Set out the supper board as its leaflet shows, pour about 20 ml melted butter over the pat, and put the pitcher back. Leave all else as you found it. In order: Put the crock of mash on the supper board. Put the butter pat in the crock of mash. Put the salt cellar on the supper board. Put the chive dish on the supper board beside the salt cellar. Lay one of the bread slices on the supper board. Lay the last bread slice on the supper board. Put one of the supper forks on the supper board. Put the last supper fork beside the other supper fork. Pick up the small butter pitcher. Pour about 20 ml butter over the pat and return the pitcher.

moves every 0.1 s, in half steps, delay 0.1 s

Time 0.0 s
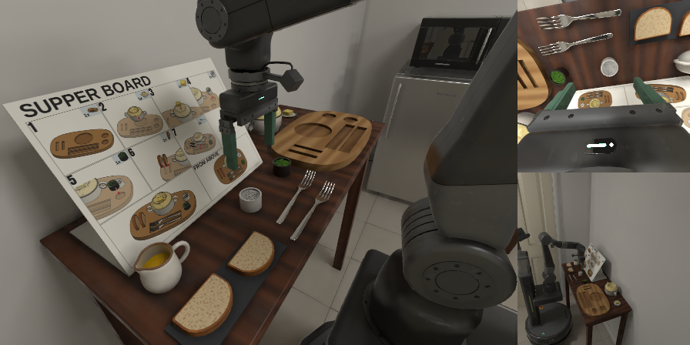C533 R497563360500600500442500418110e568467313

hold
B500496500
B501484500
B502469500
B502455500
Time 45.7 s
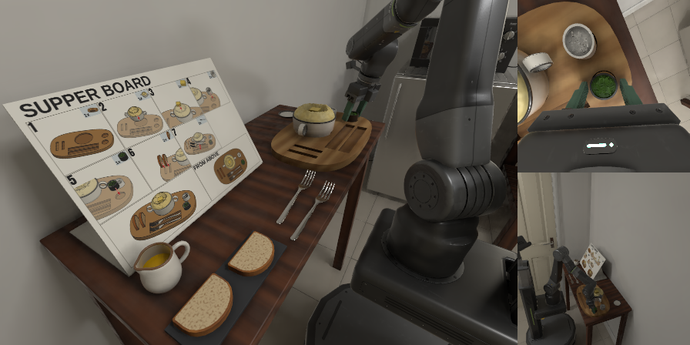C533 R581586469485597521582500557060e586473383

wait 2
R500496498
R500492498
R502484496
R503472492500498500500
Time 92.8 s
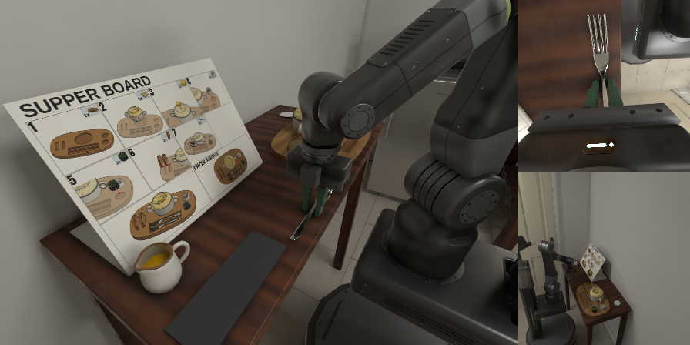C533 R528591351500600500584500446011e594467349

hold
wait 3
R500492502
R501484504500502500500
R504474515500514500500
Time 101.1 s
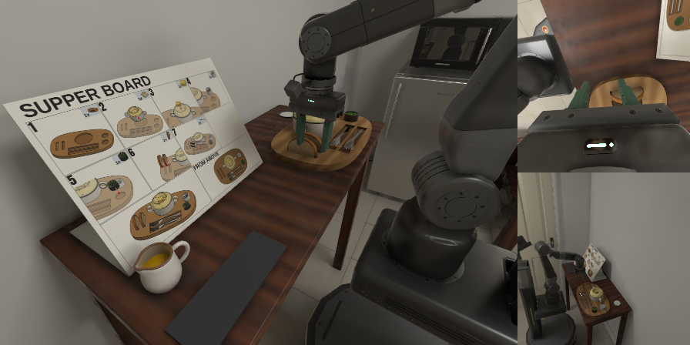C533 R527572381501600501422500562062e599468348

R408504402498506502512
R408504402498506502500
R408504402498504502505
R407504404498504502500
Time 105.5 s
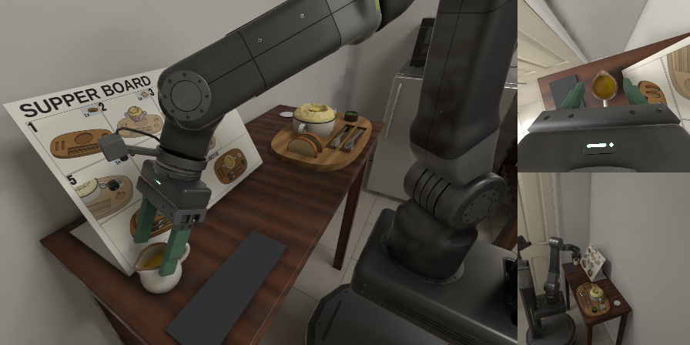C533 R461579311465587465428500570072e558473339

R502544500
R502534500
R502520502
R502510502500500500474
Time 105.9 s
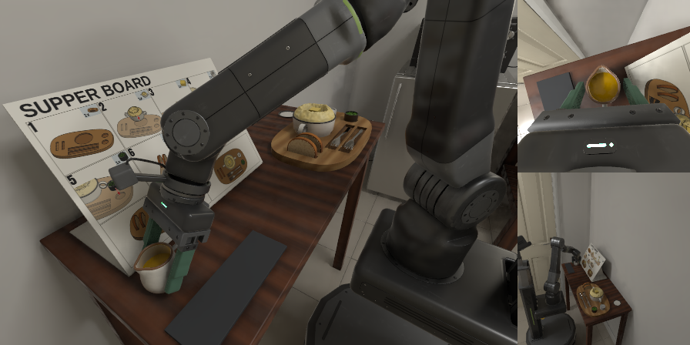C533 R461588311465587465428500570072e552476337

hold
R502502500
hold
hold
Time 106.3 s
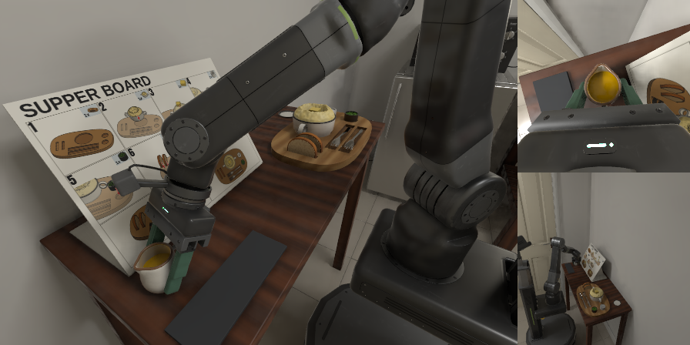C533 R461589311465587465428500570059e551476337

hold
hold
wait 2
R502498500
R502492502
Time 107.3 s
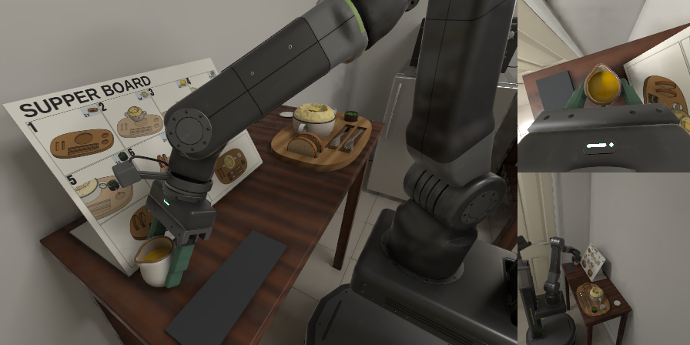C533 R463585313464587466430500572059e555474338

R526474562498516500500
R533478575500520500500
R534480581502522500500
R537480589502524500500
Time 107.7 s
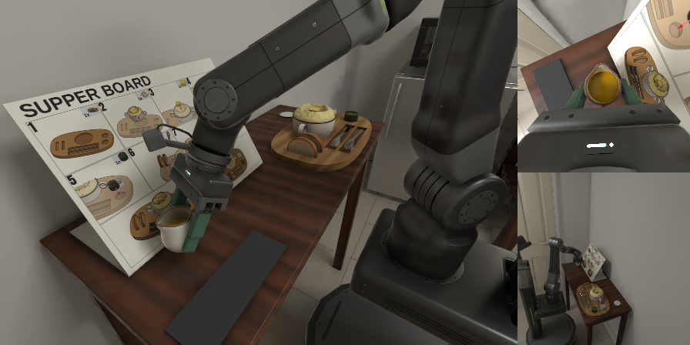C533 R468581328460587470441500581059e565471344

R543480594500526500500
R548478599500528500500
R550478601500528500500
R551480603502528498500
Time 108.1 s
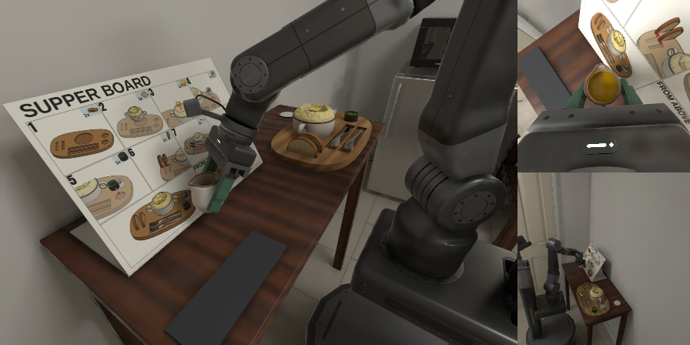C533 R478576349454586478458500591059e577468348

R552480601502528498500
R554480600502530500500
R558482600500530500500
R562482599500528498500
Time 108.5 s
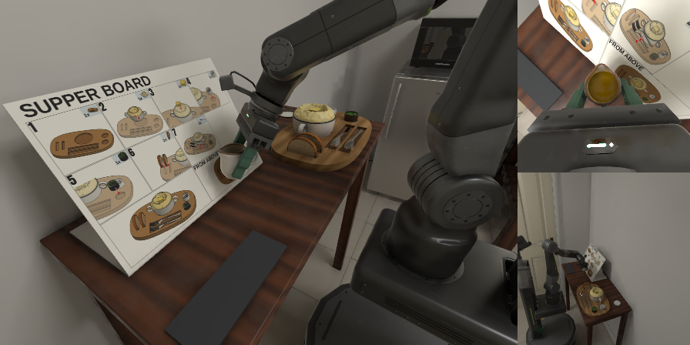C533 R488573368451586488475500597059e586468349

R562482597502528498500
R565480593502530500500
R567480591502530500500
R571482592500530498500
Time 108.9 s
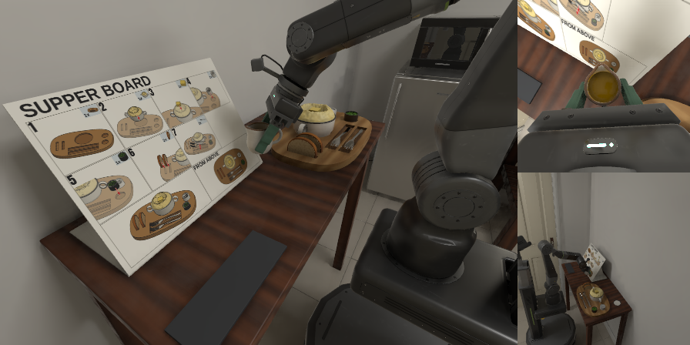C533 R503569390450586499499500600059e597468347

R573482590500530498500
R574482588502528498500
R576482586502528498500
R578482584500530498500
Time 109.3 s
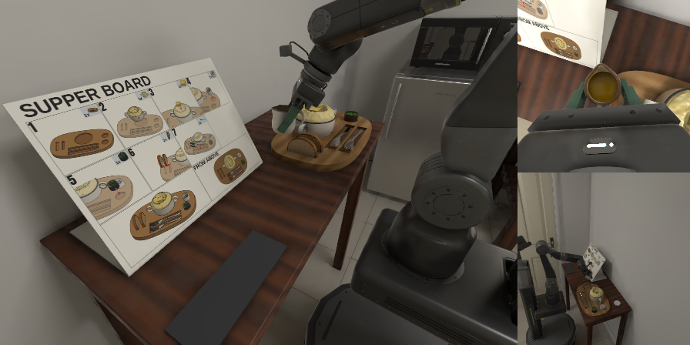C533 R519565409451587510520500598059e600468342

R580482583500530500500
R582482581502528498500
R582484581502528498500
R583486579500528498500
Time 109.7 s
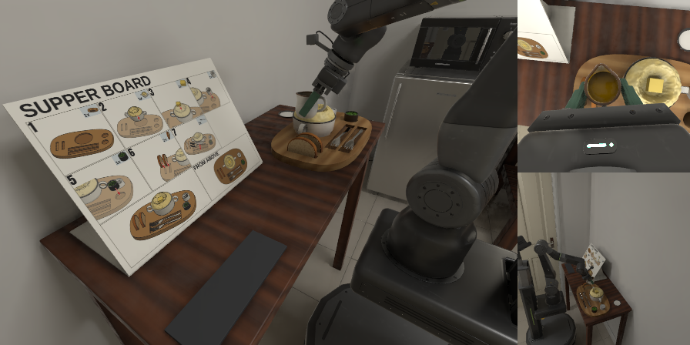C533 R534562424454587519538500593059e599468340

R579488575500528498500
R569494563500524498500
R554500549502518500500
R532508530502512500500
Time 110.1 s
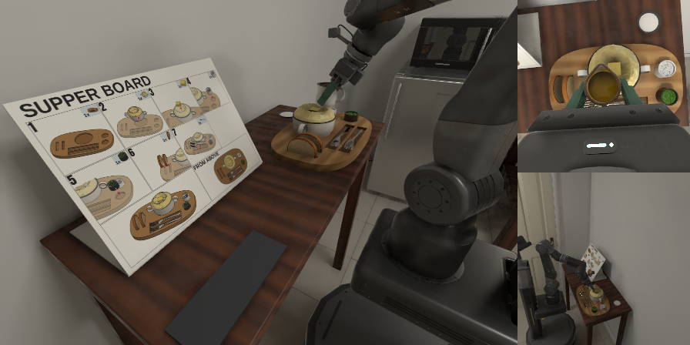C533 R551560440458587527555500583059e595468343

R514514514
R505514505500502498500
R502512502
hold
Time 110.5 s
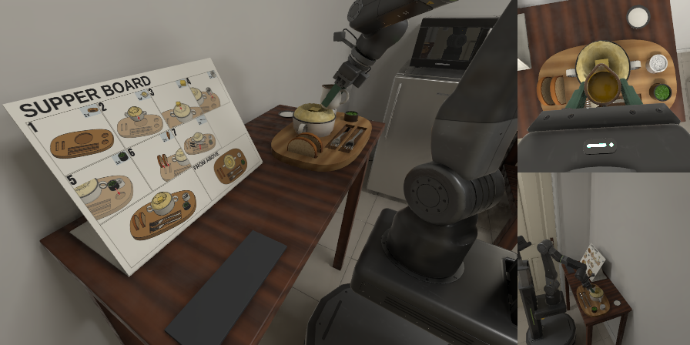C533 R553563442460587529557500582059e594467345

R498502498
hold
hold
hold
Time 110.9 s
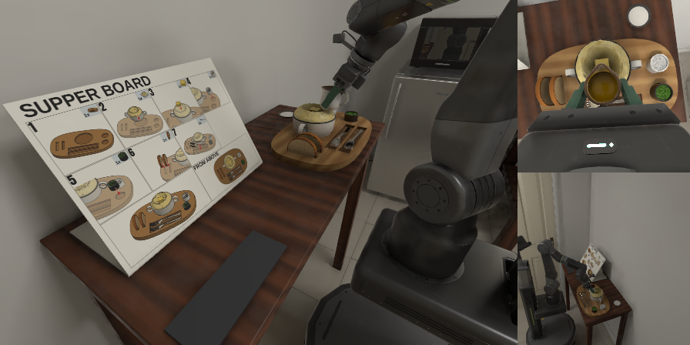C533 R553564442460587529557500582059e593467345

hold
hold
R498500498
hold
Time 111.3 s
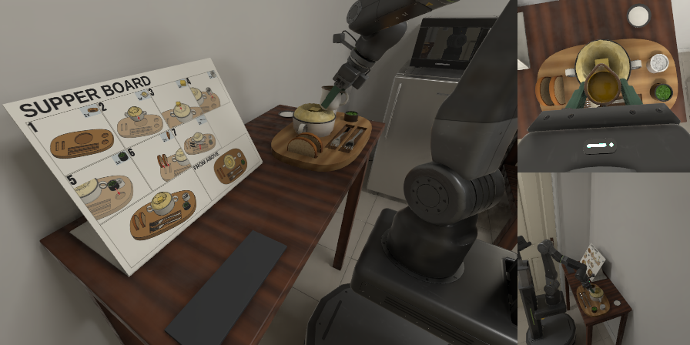C533 R553564442460587529557500582059e593467345

hold
hold
R500498500498500498500
R500498498497500496500
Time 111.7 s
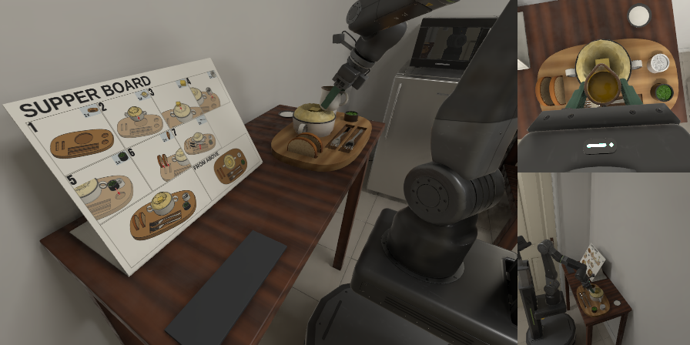C533 R553564442460587528557500582059e593467346

R503496494490500487500
R507494493485500478500
R509494493481500473500
R511496493479500471500
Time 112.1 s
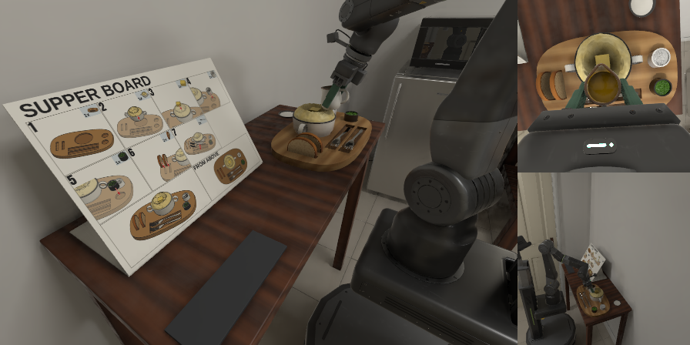C533 R554563441473594519557500582059e592467349

R509496493478500469500
R509494493478500469500
R504494497480500469500
R500496500479500471500
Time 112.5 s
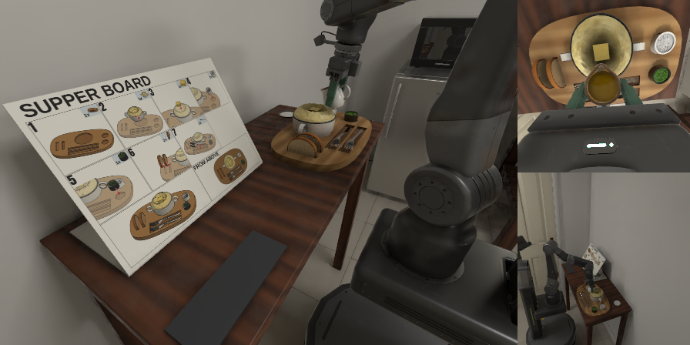C533 R556562440493600505557500582059e589468355

R496498501477500471500
R496498501479500471500
R496498499483500476500
R498498498486500480500
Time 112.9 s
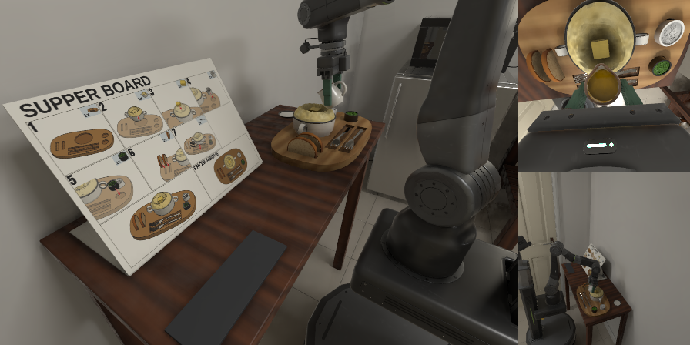C533 R555562440516598489557500582059e579470368

R500498498488500482500
R502498498488500484500
R502498498488500486500
R502498498490500485500
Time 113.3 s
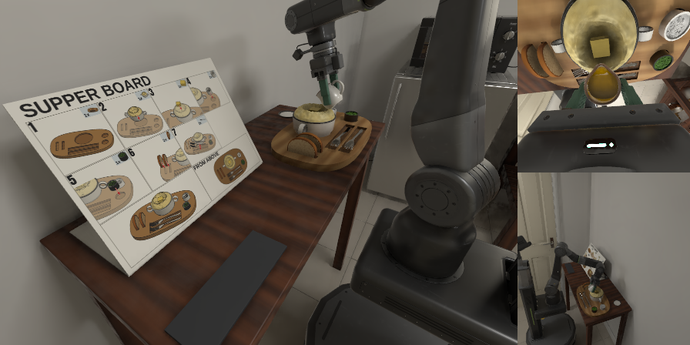C533 R555562440527594480557501582059e574472374

R500498498490500485500
R500498498490500485500
R500498498490500487500
R500496498492500487500
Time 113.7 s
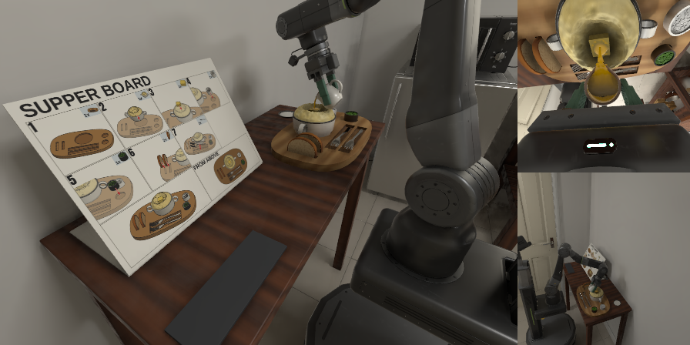C533 R555562440538589473557500582059e570474379

R500498498493500491500
R500498498497500496500
R502498498
hold
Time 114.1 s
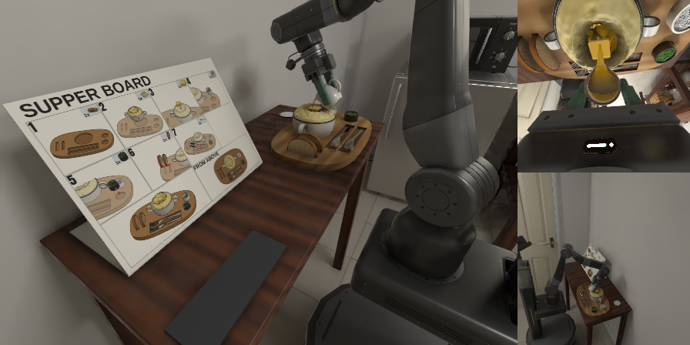C533 R555561440542586470558500582059e568475381

hold
hold
hold
R500498498503500504500
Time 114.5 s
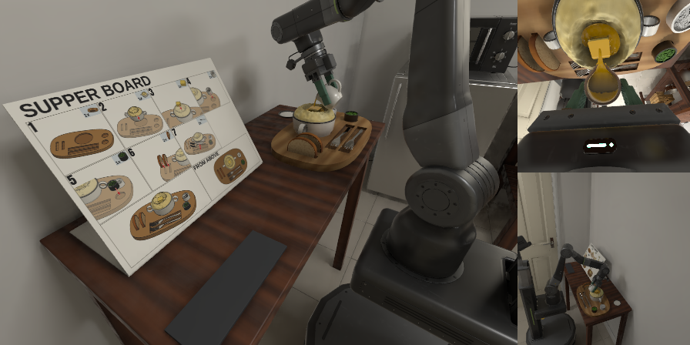C533 R555561440542586471558500582059e568475381

R500498498508500513500
R500500498515500522500
R500500498521500527500
R498498500523500529500
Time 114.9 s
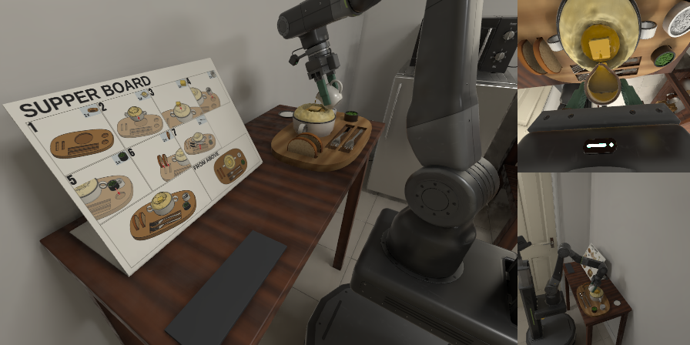C533 R555562440529593479557500582059e574472374

R500498498522500531500
R502498496522500531500
R504498497522500531500
R504500497521500529500
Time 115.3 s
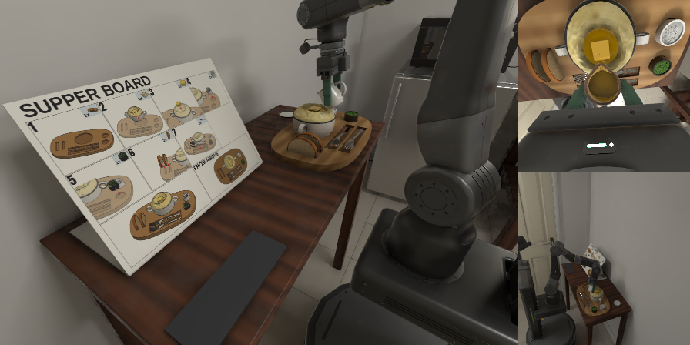C533 R555562440507600495557500582059e583469363

R502500496517500524500
R502500496514500520500
R500500498509500511500
hold
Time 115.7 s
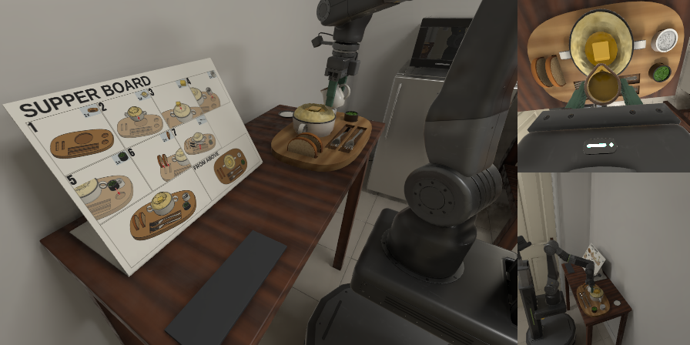C533 R556562439492600505557500582059e587468357

hold
hold
hold
hold
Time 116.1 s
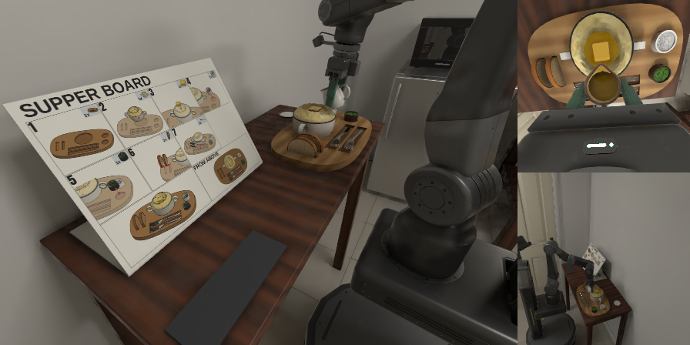C533 R556562440492600505557500582059e588468356

hold
hold
R498498498
R497498494500498502500
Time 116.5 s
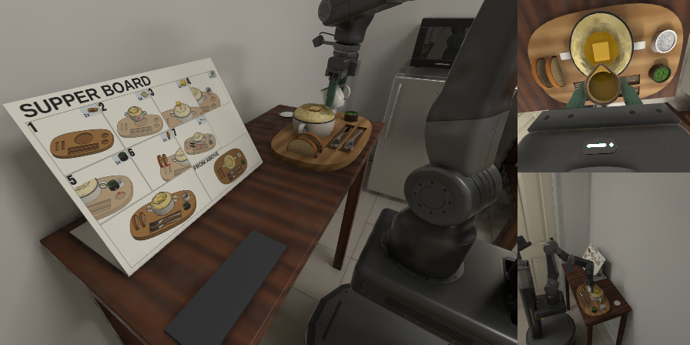C533 R556562440492600505557500582059e588468356

R488498482502494502500
R478500469502490502500
R464500451503484504500
R453502438503480504500
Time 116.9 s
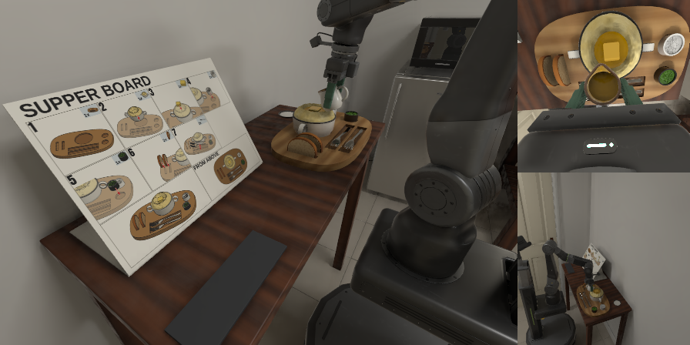C533 R552563435490599506553500585059e589468353

R447504429503478506500
R441506424501476508500
R436508417501474508500
R433508411503472508500
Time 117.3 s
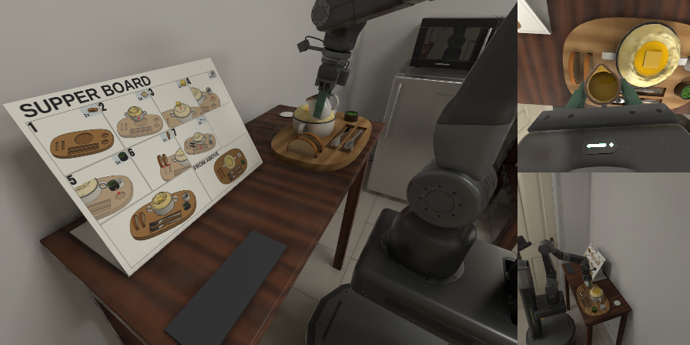C533 R540564419485599506538500593059e595467346

R431508409503470510500
R429510408501470510500
R429512408499470510500
R431514407499470510500
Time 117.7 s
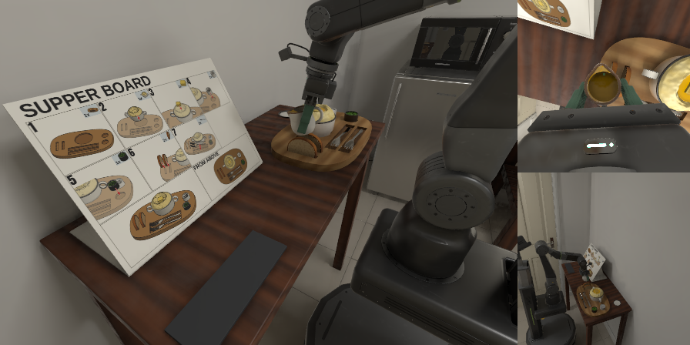C533 R526566400478597504517499599059e601468343

R431514407499470510500
R429514406499470510500
R429514406499472510500
R429512406499472510500
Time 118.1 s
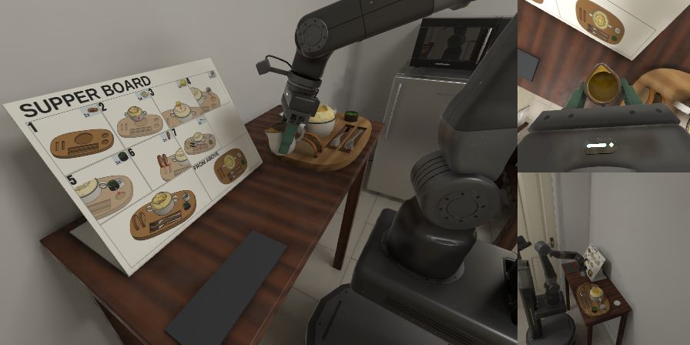C533 R511570380472596499495499600059e601468346

R429512406497470510500
R429514406497470510500
R431514407497470510500
R431512407495470509500
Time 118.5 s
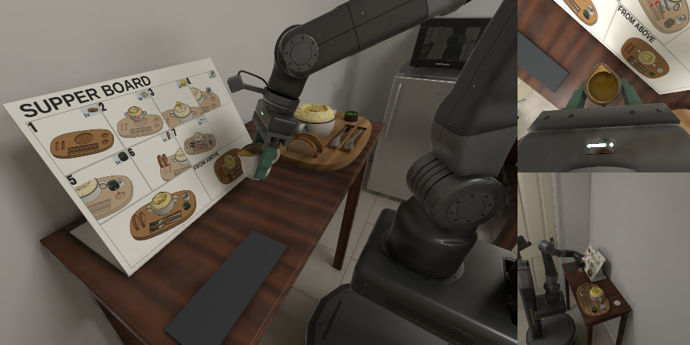C533 R495573358466594491471499596059e591467349

R431512407495470509500
R431514407495470509500
R431514407495470509500
R431514407495470507500
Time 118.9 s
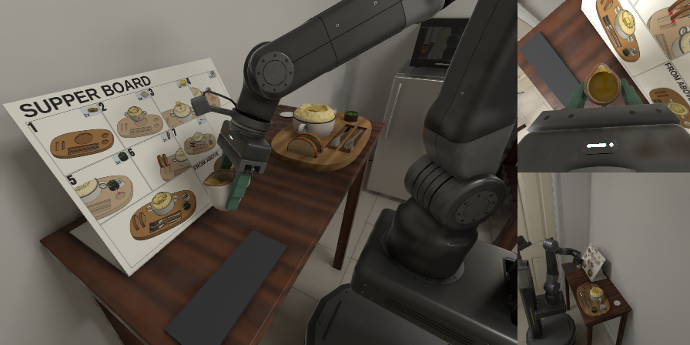C533 R480576337464591480451500587059e577468346

R431514407493470507500
R433514407493472507500
R440518416493474507500
R449522429495478507500
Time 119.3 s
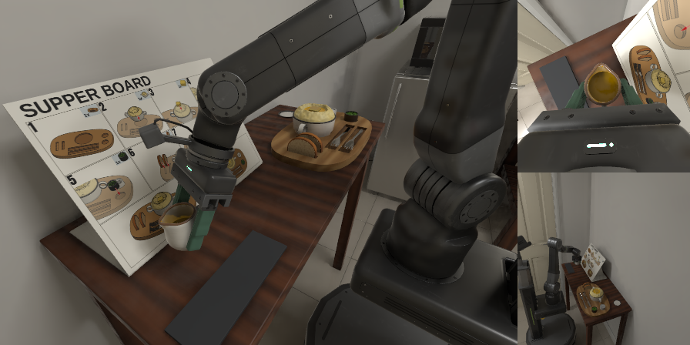C533 R467580318465589469434500575059e562472340

R464528451495484505500
R481532473
R493530491498496502500
R498524500
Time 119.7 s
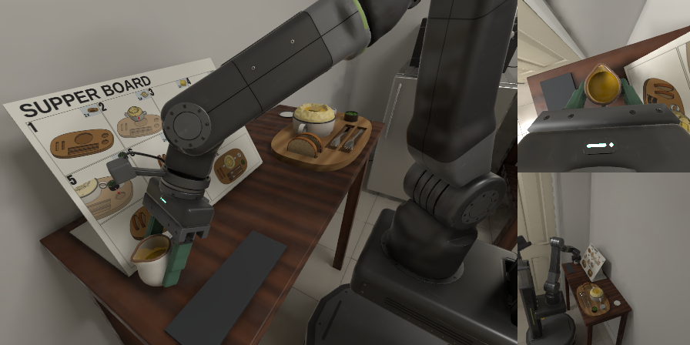C533 R462586311466587465429500570059e554475337

R500516502
R502510500
R502504500
R502502500500500500517
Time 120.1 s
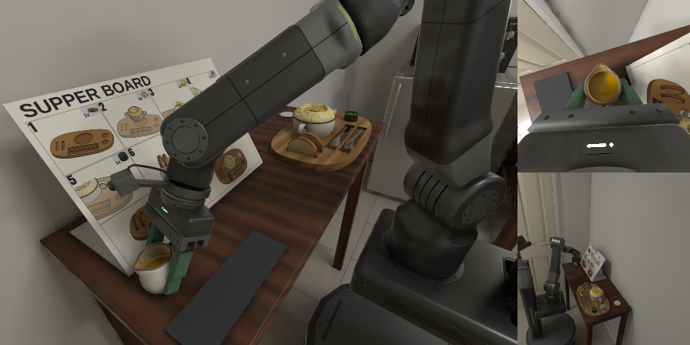C533 R461589310466587465428500570059e551476337

hold
R502500502
hold
hold
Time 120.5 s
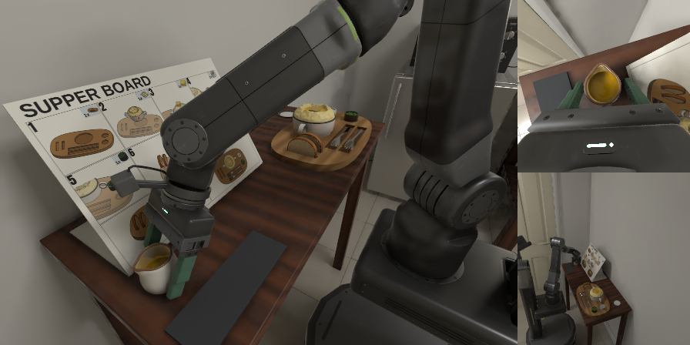C533 R461590311466587465428500570076e551476337

hold
hold
hold
hold
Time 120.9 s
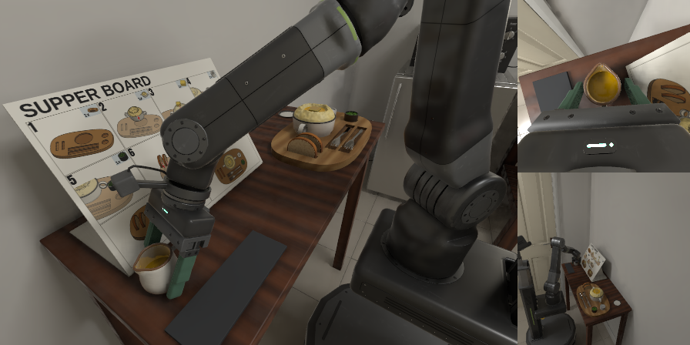C533 R461590311466587465428500570076e551476337

hold
R504498502
hold
hold
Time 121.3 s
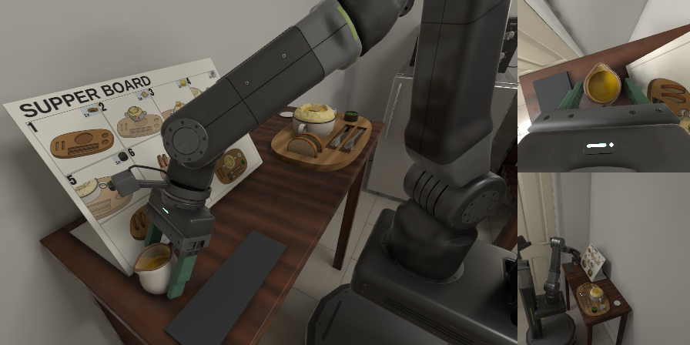C533 R462590311466587465428500570076e551476337

hold
hold
R502496502
R505488505
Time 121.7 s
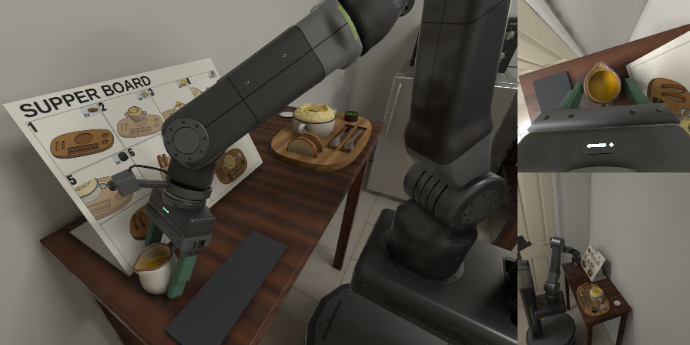C533 R462590311466587465428500570076e551476337

R509480507
R516466514
R520450519
R528434522
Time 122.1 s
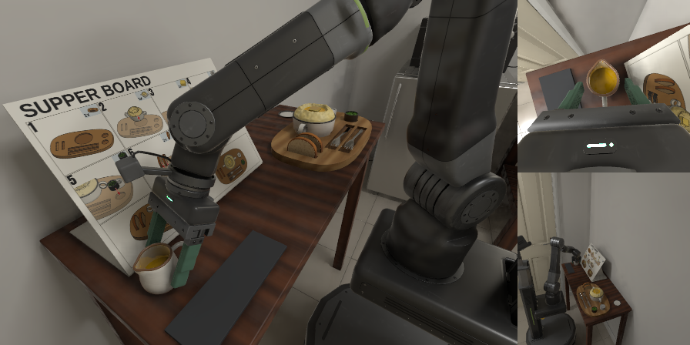C533 R464584313466587465428500570076e555474338

R532426518
R535418510
R536418503500500500524
R530430500
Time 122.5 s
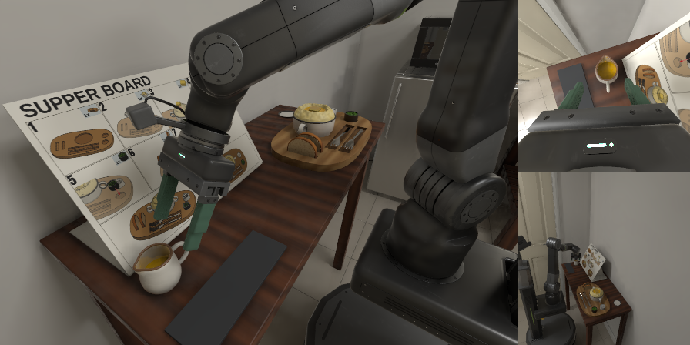C533 R471566316465587465428500570076e573469343

R522448499
R512470500
R506486501
hold
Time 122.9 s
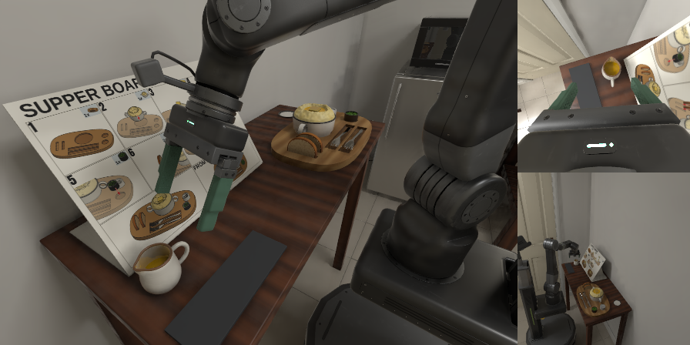C533 R474559316465587465428500570100e579468345

hold
hold
hold
hold
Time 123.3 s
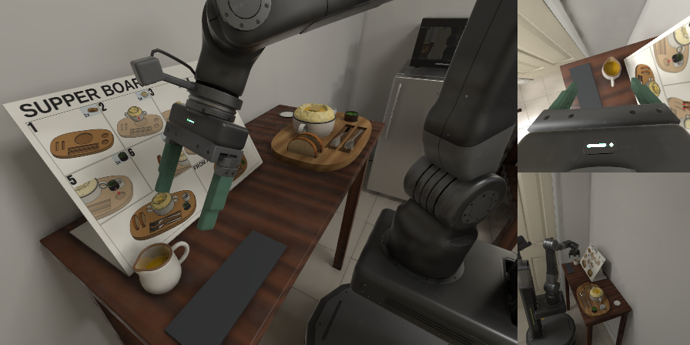C533 R474558316465587465428500570100e579468345

hold
hold
hold
hold
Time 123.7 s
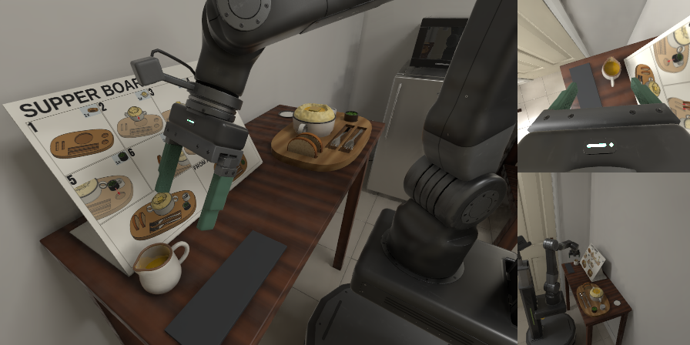C533 R474558316465587465428500570100e579468345

hold
hold
hold
hold
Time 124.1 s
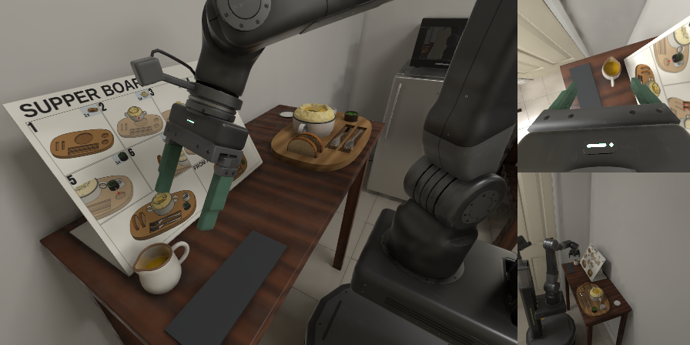C533 R474559316465587465428500570100e579468345

hold
hold
hold
hold
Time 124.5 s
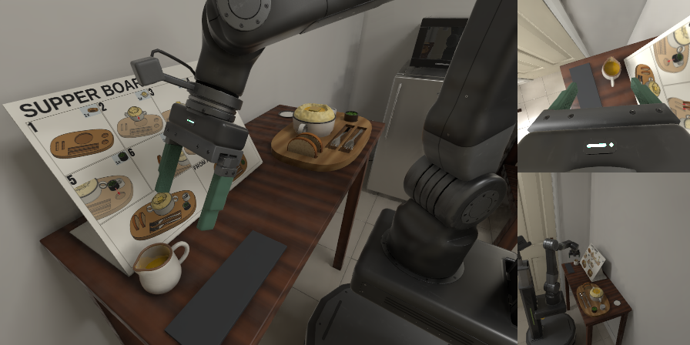C533 R474559316465587465428500570100e579468345

done
